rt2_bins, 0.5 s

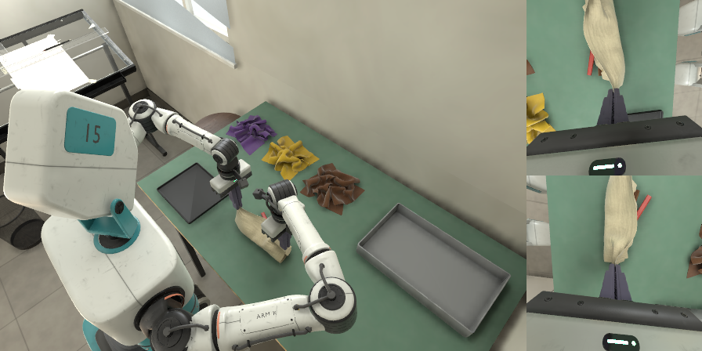R 429 -149 88, 0 0 -100, 100 1 0, 2. L 421 74 88, 0 0 -100, -100 -1 0, 2. Base. Camera 82 -532 1025, 40 52 -76, 74 -67 -7

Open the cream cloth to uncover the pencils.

0 124 128 131 128 128 128 248 125 129 131 128 128 128 249 128 128 128
